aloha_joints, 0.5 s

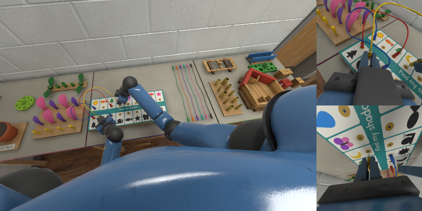R joints -33 23 88 20 -88 -41, 512 158 92, 11 48 -87, -98 22 0, 11. L joints -17 -26 126 -51 -65 62, 417 279 89, 69 53 -50, 61 -79 0, 11. Torso joints 603. Base. Camera 92 -13 769, 45 -9 -89, -20 -98 0
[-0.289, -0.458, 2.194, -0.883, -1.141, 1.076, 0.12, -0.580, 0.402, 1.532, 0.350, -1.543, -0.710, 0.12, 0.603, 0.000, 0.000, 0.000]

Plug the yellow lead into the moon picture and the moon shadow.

[-0.266, -0.399, 2.138, -0.871, -1.125, 1.057, 0.00, -0.577, 0.398, 1.518, 0.351, -1.527, -0.719, 0.00, 0.603, 0.000, 0.000, 0.000]
